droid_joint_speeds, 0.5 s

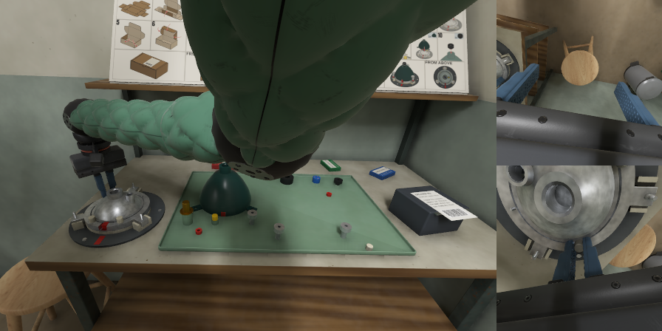R joints 49 4 -73 66 48 -84 12, 785 155 43, 0 -1 -100, -71 70 0, 12. L joints 20 70 -30 124 69 -93 42, 571 438 296, 0 0 -100, 0 100 0, 110. Torso joints 929. Base. Camera 256 -224 401, 90 -1 -44, 1 -100 3

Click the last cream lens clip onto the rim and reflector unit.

[0.00, 0.01, 0.00, 0.03, 0.00, -0.01, 0.01, 0.75, 0.00, 0.01, 0.00, 0.01, 0.00, 0.00, 0.01, 0.00, 0.001, 0.000, 0.000, 0.000]
